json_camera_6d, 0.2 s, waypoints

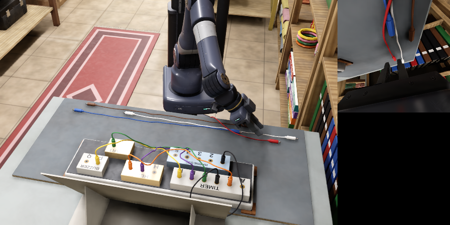R 300 55 1246, 68 65 34, 22 -63 75, 22. Base. Camera 1022, 1 -77 -64
{"arm": {"position": [0.300, 0.055, 1.246], "rotation": [-0.695, 0.434, 0.573, 0.222, -0.628, 0.746], "gripper": 0.022}, "base": [0.000, 0.000, 0.000]}

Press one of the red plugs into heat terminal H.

{"arm": {"position": [0.340, 0.081, 1.254], "rotation": [-0.695, 0.434, 0.573, 0.222, -0.629, 0.746], "gripper": 0.022}, "base": [0.000, 0.000, -0.001]}
